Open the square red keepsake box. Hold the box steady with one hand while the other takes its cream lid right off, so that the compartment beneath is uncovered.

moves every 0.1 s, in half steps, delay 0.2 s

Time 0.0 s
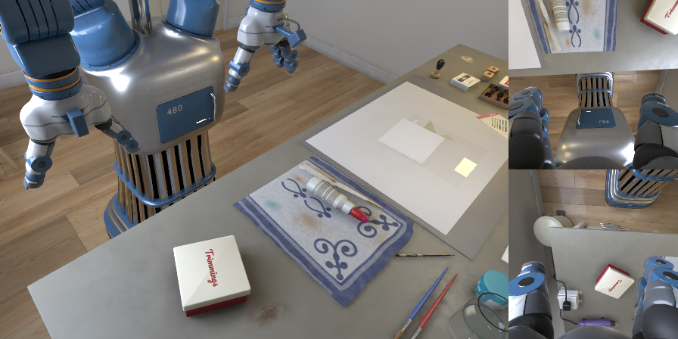C544 R440591345500600500573500569115t500428616i515570617m485570617e398493394 L507577397500600500427500431115t500572616i515429617m485429617e491490465

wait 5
Lt500504498i500496498m500496498
Lt500511493i500489493m500489493
Lt500516488i500483488m500483488
Lt500516486i500483487m500483487
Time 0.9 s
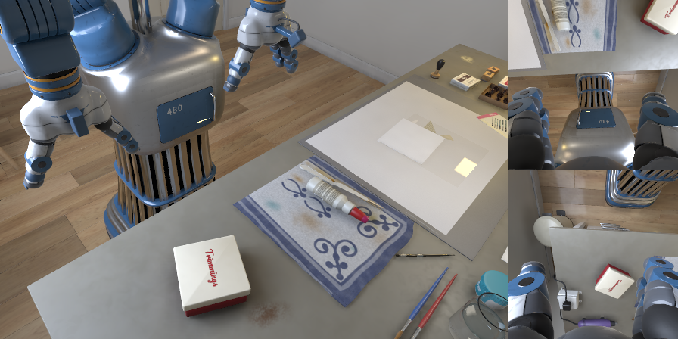C544 R440591345500600500573500569115t500428616i515570617m485570617e398493394 L507577397500600500427500431115t500575614i515426616m485426616e491490465

Li500487490m500487490
hold
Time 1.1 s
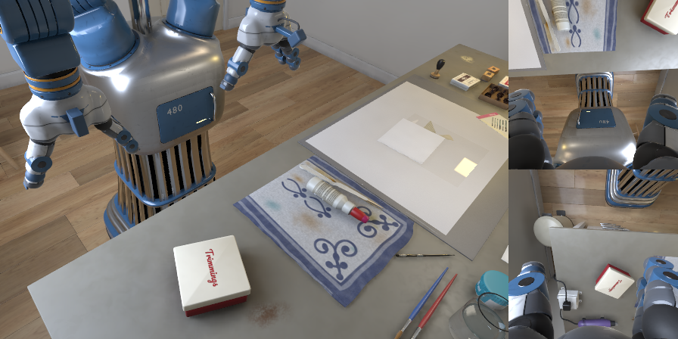C544 R440591345500600500573500569115t500428616i515570617m485570617e398493394 L507577397500600500427500431115t500587605i515414607m485414607e491490465

Lt500503497
hold
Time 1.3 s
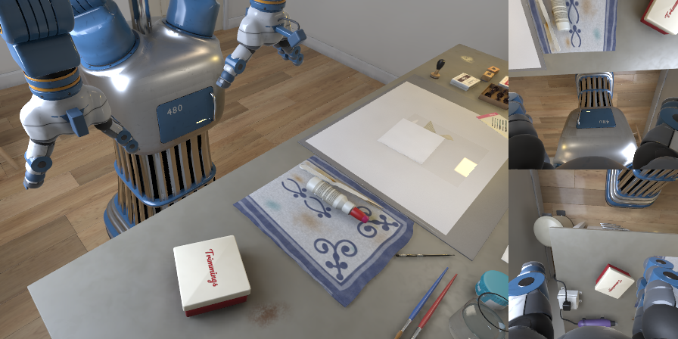C544 R440591345500600500573500569115t500428616i515570617m485570617e398493394 L507577397500600500427500431115t500588604i515410604m485410604e491490465

hold
Rt500496498i500504498m500504498
Rt500489493i500511493m500511493 Lt500502498
Rt500483487i500517488m500517488
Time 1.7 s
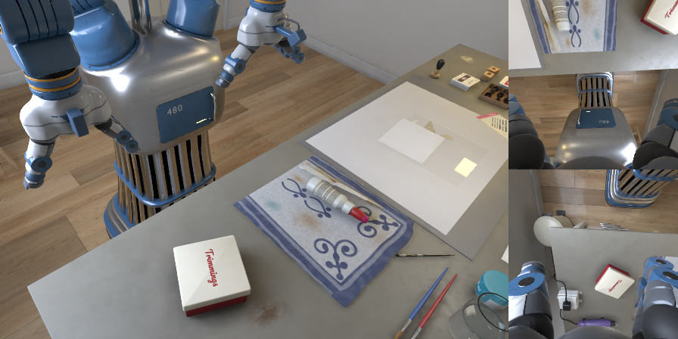C544 R440591345500600500573500569115t500428615i515571617m485571617e398493394 L507577397500600500427500431115t500590602i515409603m485409603e491490465

Rt500483486i500518487m500518487
hold
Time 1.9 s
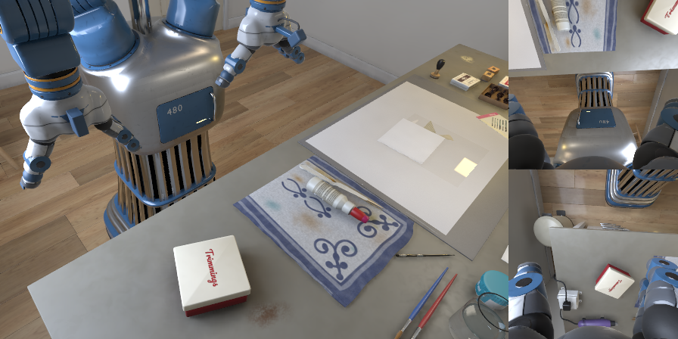C544 R440591345500600500573500569115t500420611i515578613m485578613e398493394 L507577397500600500427500431115t500591601i515409603m485409603e491490465

hold
hold
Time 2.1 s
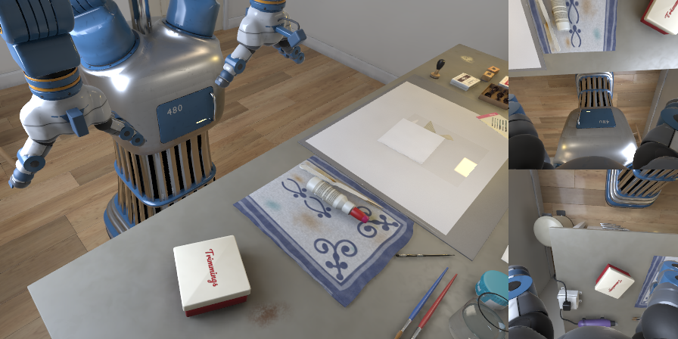C544 R440591345500600500573500569115t500411603i515588606m485588606e398493394 L507577397500600500427500431115t500591601i515409603m485409603e491490465

hold
hold
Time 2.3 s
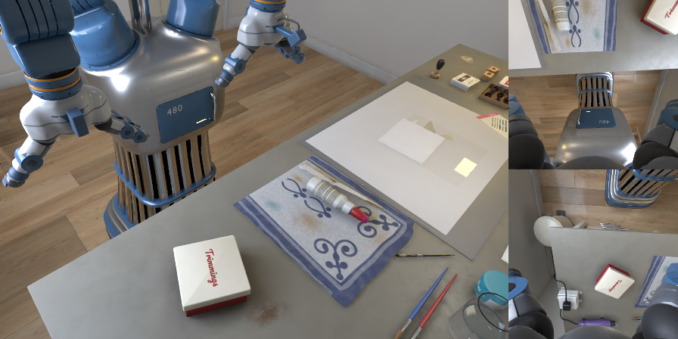C544 R440591345500600500573500569115t500409600i515591603m485591603e398493394 L507577397500600500427500431115t500591601i515409603m485409603e491490465

Le481498493
Le466496489
Le460496488
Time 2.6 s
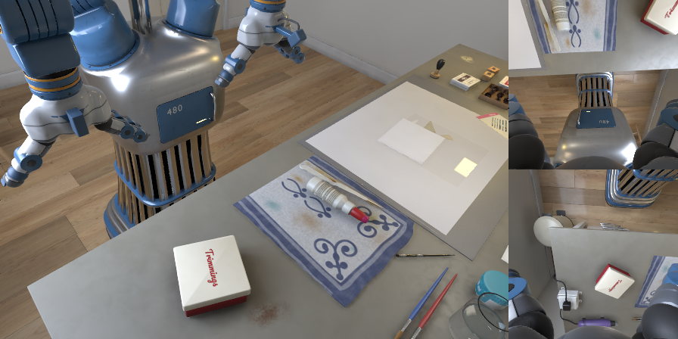C544 R440591345500600500573500569115t500408600i515591603m485591603e398493394 L507577397500600500427500431115t500591601i515409603m485409603e490490465

Le458498485
Le458500485
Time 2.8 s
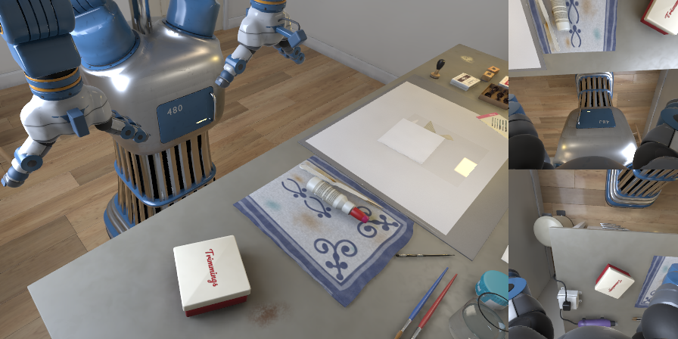C544 R440591345500600500573500569115t500408600i515591603m485591603e398493394 L507577397500600500427500431115t500591601i515409603m485409603e485489463

Le458502485
Le457504483
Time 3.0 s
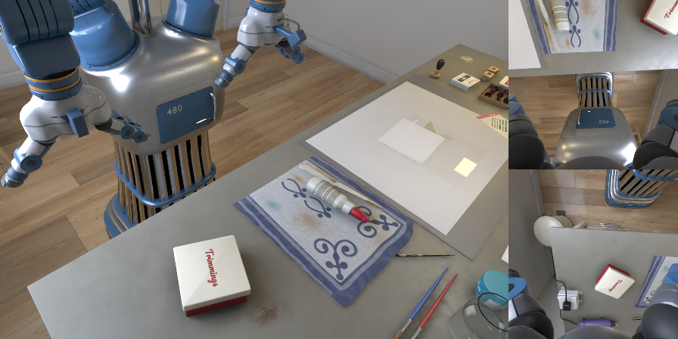C544 R440591345500600500573500569115t500408600i515591603m485591603e398493394 L507577397500600500427500431115t500591601i515409603m485409603e481489462

Rt500501501 Lt500500501e457506483
R500498500500504500500t500506506i500494505m500494505 L498500500498500500500t500495505i500506505m500506505e468504488
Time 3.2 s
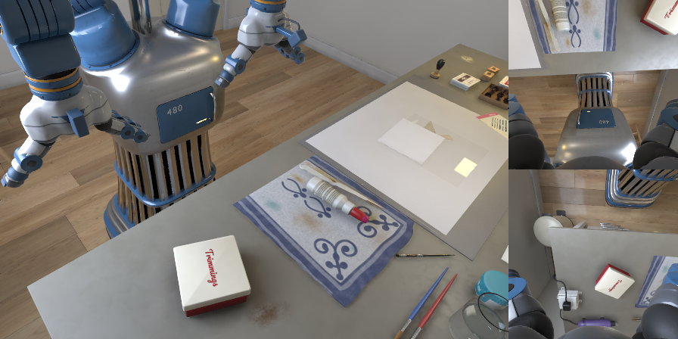C544 R440591345500600500573500569115t500408600i515591603m485591603e398493394 L507577397500600500427500431115t500591601i515409603m485409603e476490460

R502496499498510500500t500511510i500489509m500489509 L497502497496502499500t500490509i500511509m500511509
R509494496496522499500t500511509i500489508m500489508 L496506493493504496500t500499501i500501501m500501501
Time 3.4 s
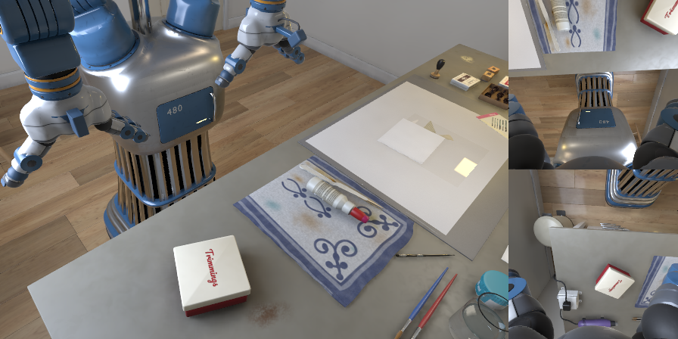C544 R440591345500600500573500568115t500409601i515591603m485591603e398493394 L507577397500600500427500431115t500591601i515409603m485409603e472490458

R514492493494534499500t500505504i500491506m500491506 L493510488487506495500t500498502i500501501m500501501
R517490490495546497500t500505503i500495503m500495503 L490514483481506493500t500497503i500501501m500501501
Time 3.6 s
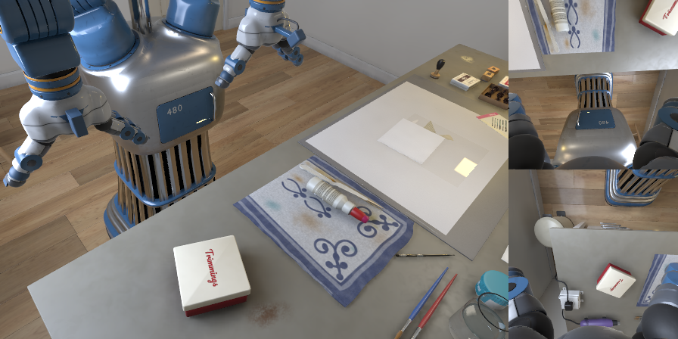C544 R440591344500600499577500564115t500415606i515585608m485585608e399493394 L506578396501600498427499432115t500586606i515415608m485415608e472490459

R522490487493558494500i500498501m500498501 L489518479477508492500i500506504m500506504
R528490486491564494500t500509506i500493504m500493504 L485520476474510489500t500495504i500506505m500506505
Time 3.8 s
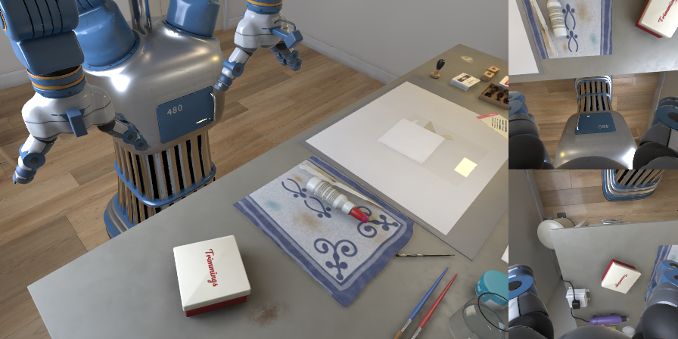C544 R442590343501600497585501552115t500419609i515580611m485580611e400493394 L505579395503600492425497434115t500587605i515413607m485413607e471489460

R530492487491566494500t500503502i500498501m500498501 L484522473472510489500t500499501i500497497m500497497
R530492489492568492500t500501501i500499501m500499501 L484522475472510489500t500494504i500501500m500501500
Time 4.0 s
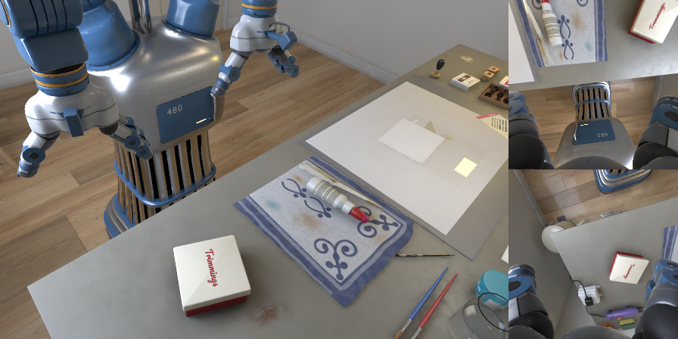C544 R446588341502600493597500524115t500422611i515578612m485578612e402493395 L504582391507598480422493438115t500583608i515417610m485417610e470488461

R532494489492568490500t500497499 L484522475474510487500t500499501i500503502m500503502
R532496489493568488500 L482520475474510487500t500497502i500506504m500506504
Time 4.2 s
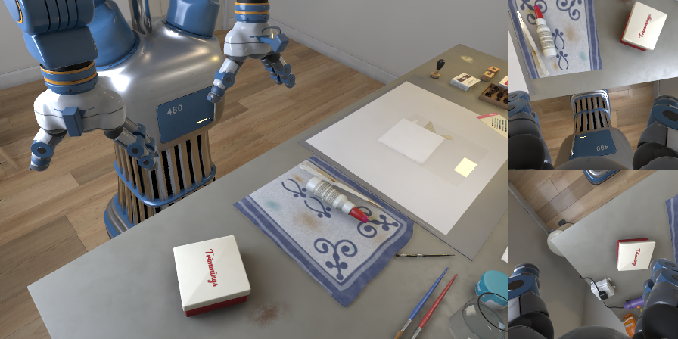C544 R449588340503599489600497498115t500424613i515576614m485576614e404492395 L502585388510595469419490442115t500582609i515416609m485416609e470488462

R532496489493568486500 L481522477472510487500t500497502i500505503m500505503
R531496491493568486500 L483522477472510487500t500501500i500501500m500501500
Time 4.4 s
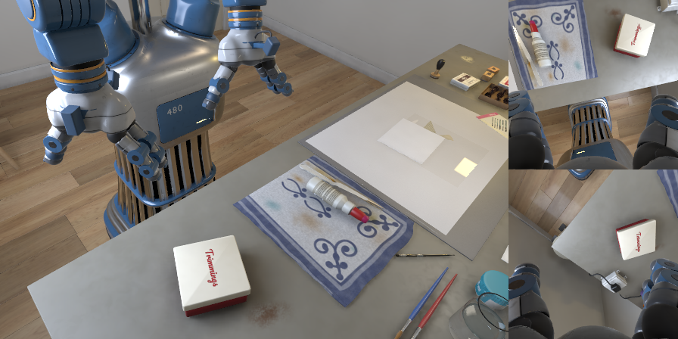C544 R452587339503599487597494479115t500422612i515577613m485577613e407492395 L500587386513592462417489445115t500580610i515420612m485420612e470488462

R531498491493566486500 L483522477475508485500i500497497m500497497
R531500491494566484500 L481522477475508485500
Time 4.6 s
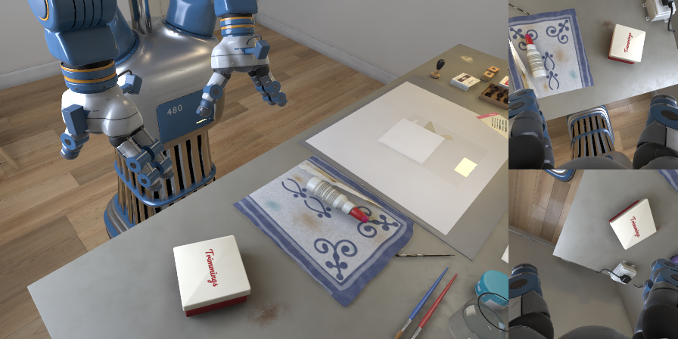C544 R455587338505598483588488454115t500421611i515577613m485577613e409492395 L498589383516587452414488450115t500579611i515424615m485424615e472488461

R531502493492568482500 L479522476473508485500
R533504494493566480500 L481520477473508485500i500496497m500496497
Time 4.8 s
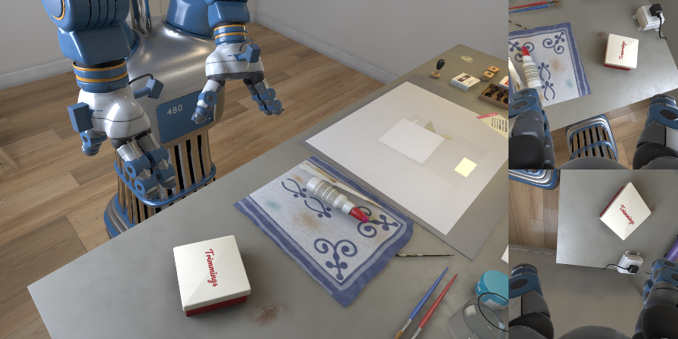C544 R460587337506597478568480429115t500421611i515577613m485577613e412492396 L496592380519579442412488455115t500580610i515424615m485424615e472490459

R534504494495566478500 L484520475475508485500i500500499m500500499
R533504494495566478500 L482520475475508483500i500497497m500497497
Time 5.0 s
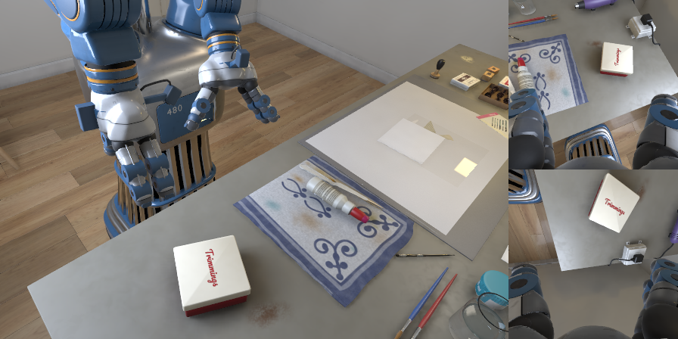C544 R464587336507596474546474415115t500421611i515577613m485577613e415492397 L494595377522571433410489459115t500581610i515423615m485423615e473492456

R530504495495564478500 L480522474473506483500i500500499m500500499
R532506496496564476500 L480520474473506483500i500495496m500495496
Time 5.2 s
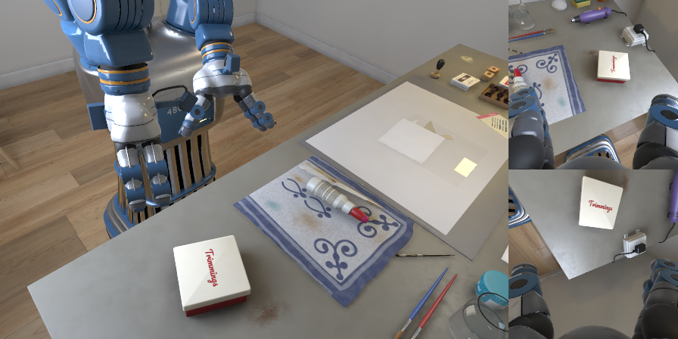C544 R467588335508596472527471408115t500421611i515577613m485577613e419492398 L493597375523565428408490461115t500581610i515424615m485424615e472495451

R532508496496564474500 L482520475475506483500i500495496m500495496
R532508496496564474500 L482520475475506483500i500495496m500495496
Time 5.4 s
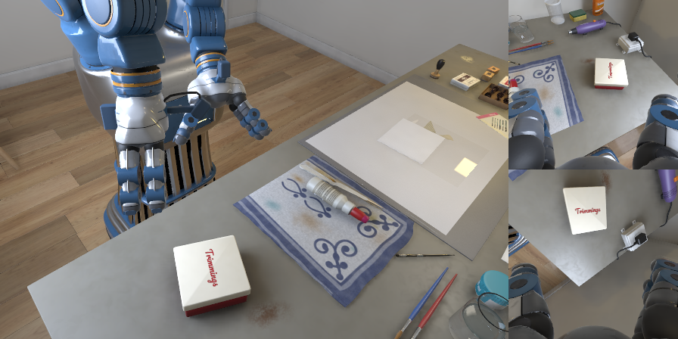C544 R470588335508594468501468405115t500421611i515577613m485577613e424492399 L490599372526556422407493464115t500581610i515425615m485425615e470500446

R532508496497564472500 L482520475474504481500i500500499m500500499
R532510498497562470500 L482520475474504481500i500497497m500497497
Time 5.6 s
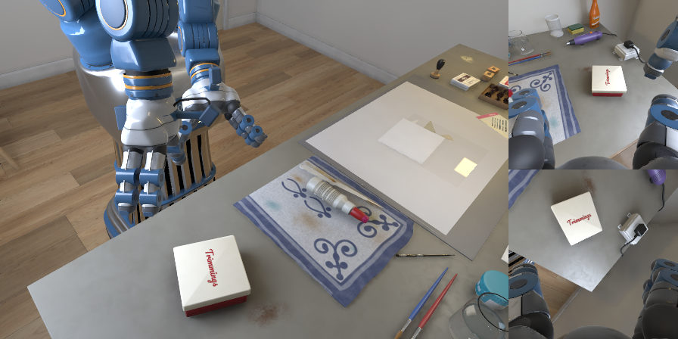C544 R474589334509593465474468409115t500421611i515577613m485577613e429493401 L488601369527547416406496467115t500581610i515424615m485424615e467505441

R530512497497562470500 L482520473476504482500i500500499m500500499e459566457
R530512497497562470500 L482520473477502484500i500495496m500495496
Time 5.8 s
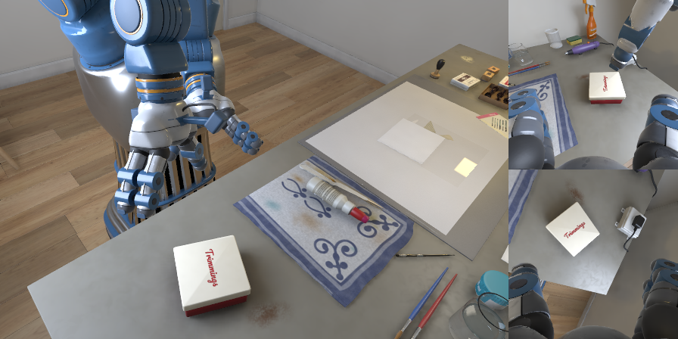C544 R478591334511591460444473422115t500421611i515577613m485577613e434494403 L486604366529534411405501469115t500581610i515425615m485425615e463512435

R529512499498558468500 L482518473481502485500i500495496m500495496e477558469
R527512501497550472500 L482518475488502491500i500495496m500495496e504544476
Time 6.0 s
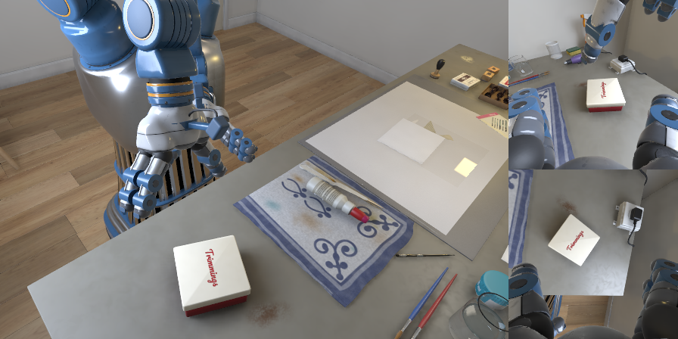C544 R481592333511590458428478434115t500421611i515577613m485577613e440495405 L484606363530526408405504470115t500581610i515425616m485425616e459519431

R523512500498540477500 L485516478495500497500e522526485
R521510499500524485500 L490510483e525512492
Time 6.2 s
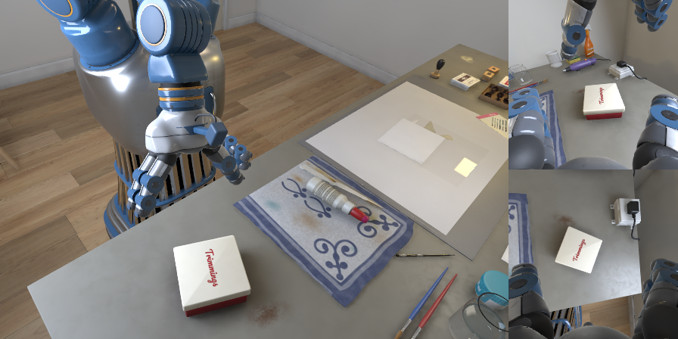C544 R484593333512588455414487451115t500421611i515577613m485577613e445497408 L482608360530519407405507470115t500581610i515424615m485424615e459524429

R515510500500510494500 L493506488i500500499m500500499e522508495
R510506501 Li500497497m500497497e513504497
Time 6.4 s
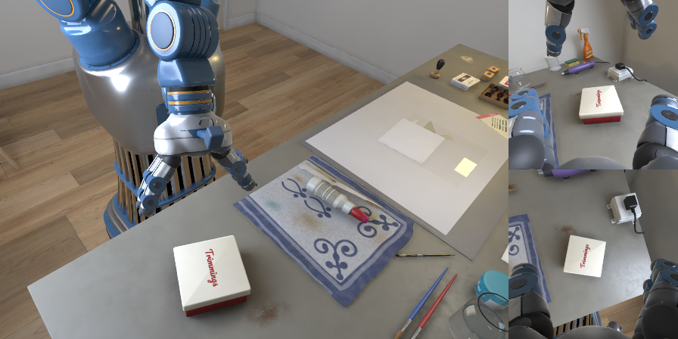C544 R487595333513587452407494465115t500421611i515577613m485577613e448498409 L481610357531518406405507470115t500581610i515424615m485424615e462526428

R506502501 Li500500499m500500499
Li500495496m500495496
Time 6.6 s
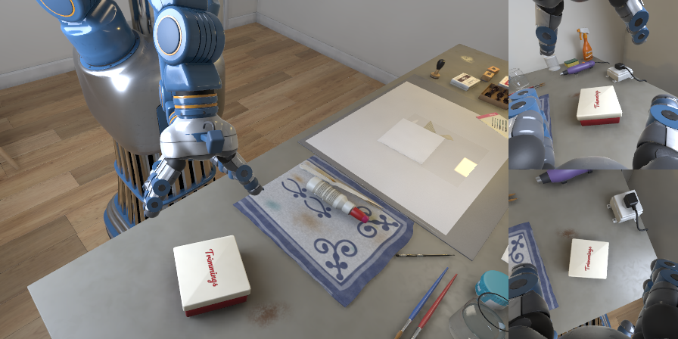C544 R488596333513587452406495466115t500421611i515577613m485577613e449499409 L480611356531518406405507470115t500581610i515424615m485424615e463526427

Li500495496m500495496
Li500495496m500495496
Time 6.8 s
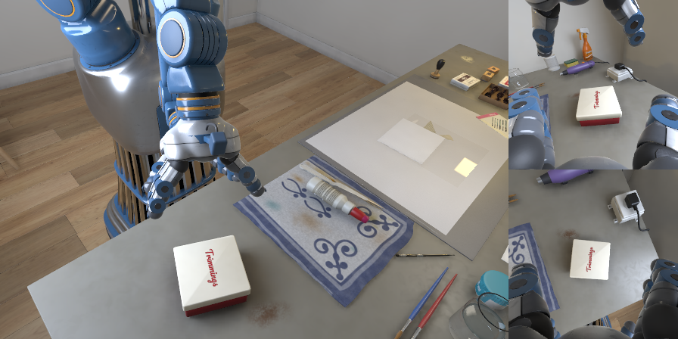C544 R488596333513587452406495466115t500421611i515577613m485577613e450499409 L480610356531518406405507470115t500581610i515425616m485425616e463526427

R500500500 L500500500
R500508500e499510498 L500508500i500500499m500500499e502510500
R498522500e499524498 L500522500i500497497m500497497e502524500
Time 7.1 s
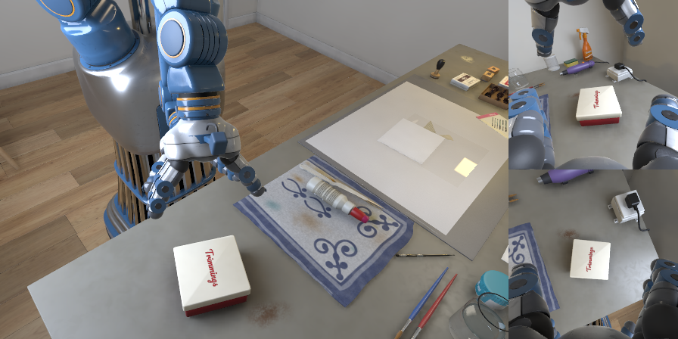C544 R488596333513587452406495466115t500421611i515577613m485577613e450499409 L480611356531518406405507470115t500581610i515424615m485424615e463526427

R498536500e500536500 L498538500i500500499m500500499e500538500
R500546502e502544499 L498548500i500495496m500495496e499548496
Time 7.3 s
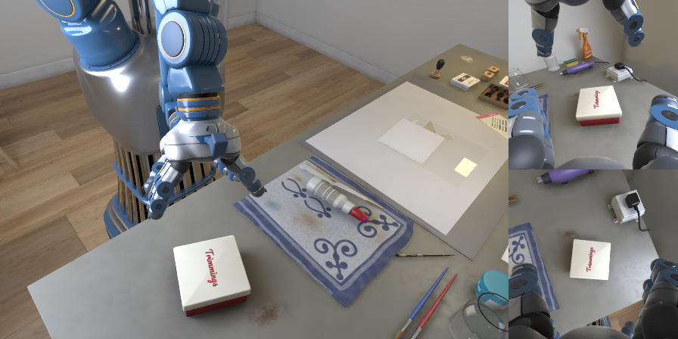C544 R489598333513587452406495466115t500421611i515577613m485577613e449502409 L480612356531518406405507470115t500581610i515424615m485424615e464529427

R500550502e505546497 L500548502i500495496m500495496e501550496
R500546500e502544499 L500544500i500495496m500495496e500546498
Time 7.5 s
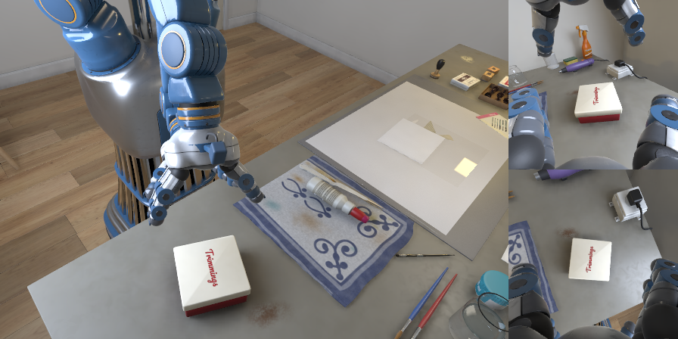C544 R488603333513587452406495466115t500421611i515577613m485577613e450507409 L480617356530518406405507470115t500581610i515425616m485425616e464534427

R500542500e500542498 L500542500e500544500
R500538500e500540500 L500538500i500500499m500500499e500540500
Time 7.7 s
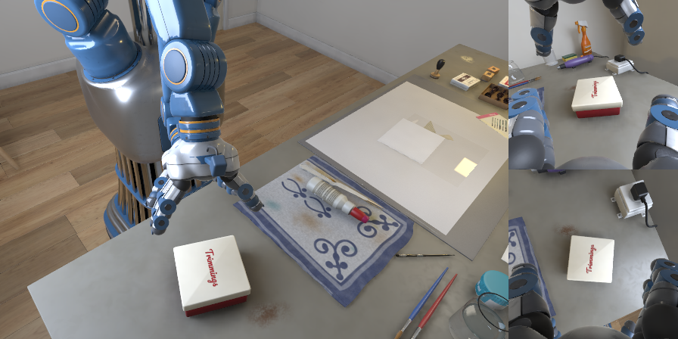C544 R488610333513587452406495466115t500421611i515577613m485577613e450512409 L480624356531518406405507470115t500581610i515424615m485424615e464539426

R498536500e500538500 L500536500i500497497m500497497e500538500
R500536502e500538500 L500534502i500500499m500500499e500538500
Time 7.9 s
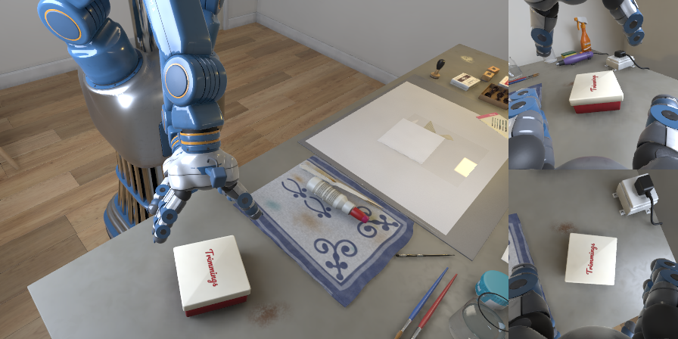C544 R489613333513587452406495466115t500421611i515577613m485577613e450516409 L480628356531518406405507470115t500581610i515423615m485423615e464544426

R500536502e500538500 L500536502i500495496m500495496e500538500
R500532502e498536501 L500532500i500495496m500495496e500534502
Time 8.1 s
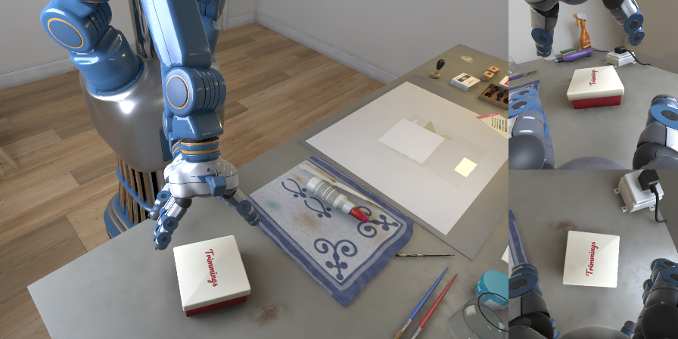C544 R488617333513587452406495466115t500421611i515577613m485577613e450520409 L480632356531518406405507470115t500581610i515425615m485425615e464548427

R498522500e493530502 L500522500i500495496m500495496e499526504
Li500500499m500500499
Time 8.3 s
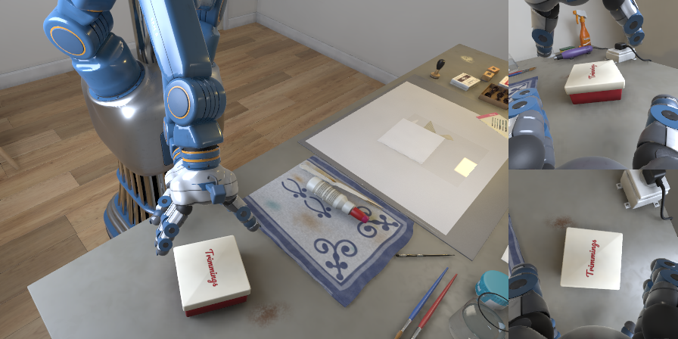C544 R488622333513587452406495466115t500421611i515577613m485577613e450525409 L480637356531518406405507470115t500581610i515424615m485424615e464552427

Li500497497m500497497
Li500500499m500500499
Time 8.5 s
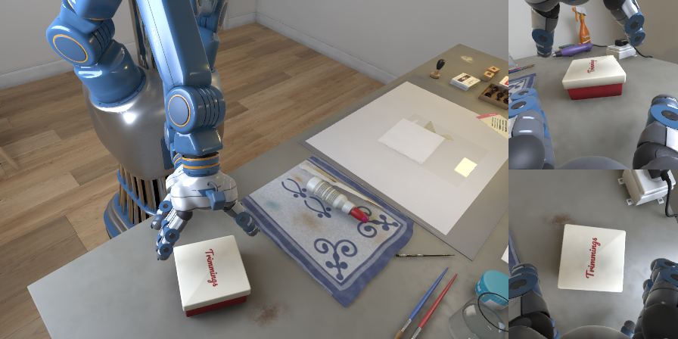C544 R488623333513587452406495466115t500421611i515577613m485577613e449526409 L480638356531518406405507470115t500581610i515424615m485424615e464553427

Li500495496m500495496
Li500495496m500495496
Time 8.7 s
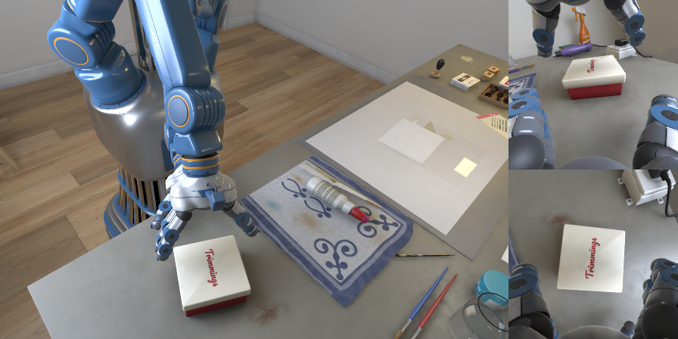C544 R488623333513587452406495466115t500421611i515577613m485577613e449526409 L480637356531518406405507470115t500581610i515425615m485425615e463553427

Li500495496m500495496
hold
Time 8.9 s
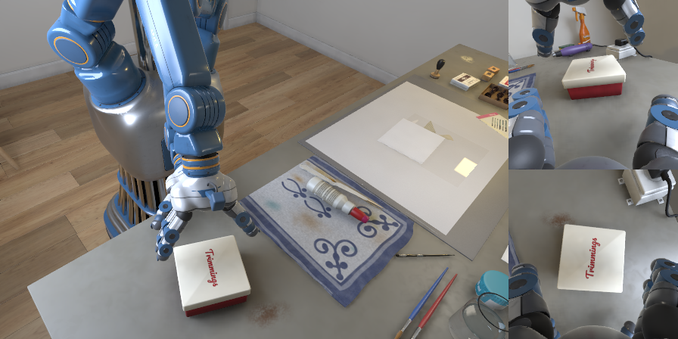C544 R488623333513587452406495466115t500421611i515577613m485577613e449526409 L480638356531518406405507470115t500581610i515424615m485424615e464553427

hold
Li500500499m500500499
Li500497497m500497497
Li500500499m500500499
Li500495496m500495496
Li500495496m500495496
Li500495496m500495496
hold
Li500500499m500500499
Li500497497m500497497
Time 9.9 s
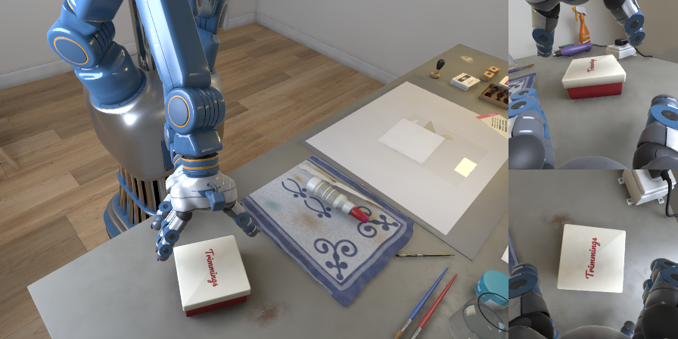C544 R488623333513587452406495466115t500421611i515577613m485577613e449526409 L480638356531518406405507470115t500581610i515424615m485424615e464553427

Li500500499m500500499
Li500495496m500495496
Li500495496m500495496
Li500495496m500495496
hold
Li500500499m500500499
Li500497497m500497497
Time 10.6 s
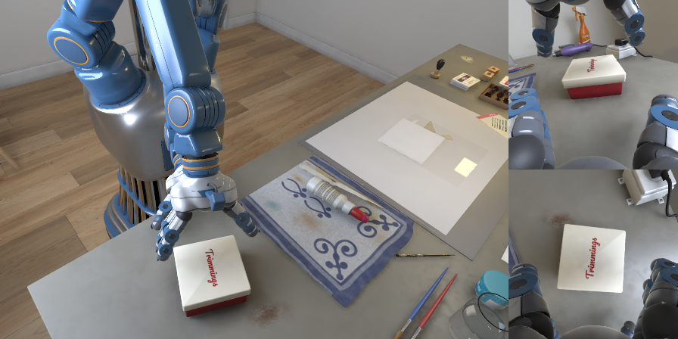C544 R488623333513587452406495466115t500421611i515577613m485577613e449526409 L480638356531518406405507470115t500581610i515425615m485425615e464553427

Li500500499m500500499
Rt500502501i500499501m500499501 Lt500498501
R500504500 L501502496i500497498m500497498
R501508496t500501501 L502508490
R504518493 L507514479i500496497m500496497
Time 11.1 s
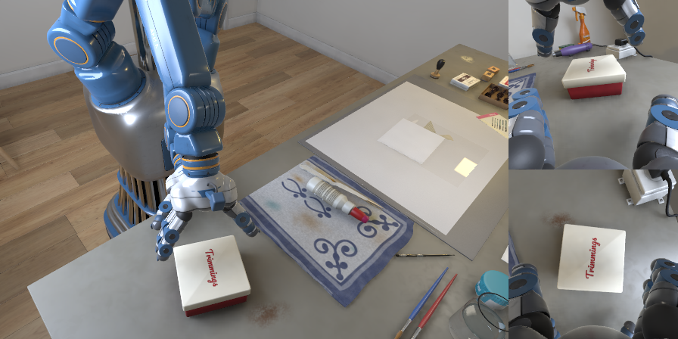C544 R488623333513587452406495466115t500422612i515577614m485577614e449526409 L480638356531518406405507470115t500580610i515426616m485426616e464554427

R502528490 L511516466
R502530492502500500500 L513516458
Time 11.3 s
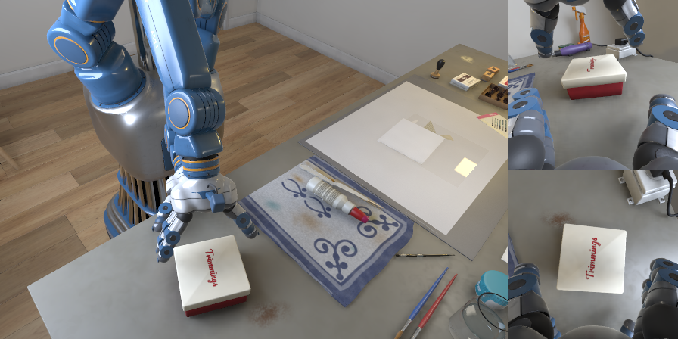C544 R489625332513587452406495466115t500423612i515576614m485576614e450528408 L481639354531518406405507470115t500579611i515425615m485425615e464555426

R501528494 L513514458498500500500
R501524496 L511510464
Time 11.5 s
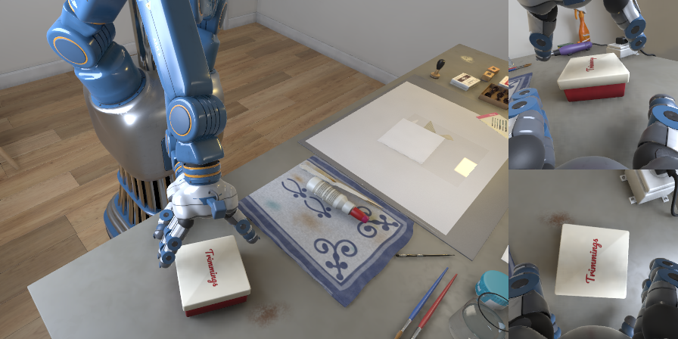C544 R489628331513587452406495466115t500423612i515576614m485576614e452530406 L482641350531518406405507470115t500579611i515425615m485425615e465559425

R500518498 L510504469
R500514500 L508500477
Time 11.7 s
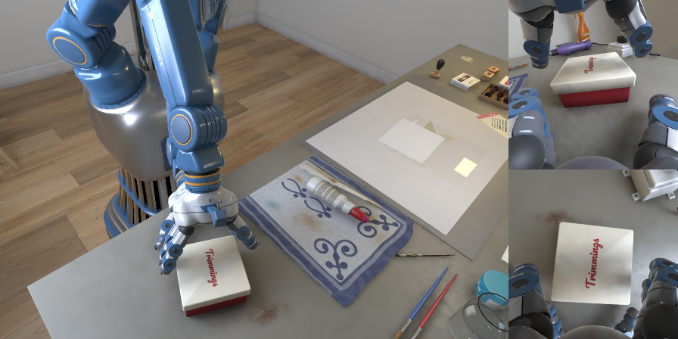C544 R489631331513587453406495466115t500423612i515576614m485576614e453532405 L484643346531517406405507470115t500579611i515425615m485425615e466562424

R500512502 L504500483
R500508502 L503500488
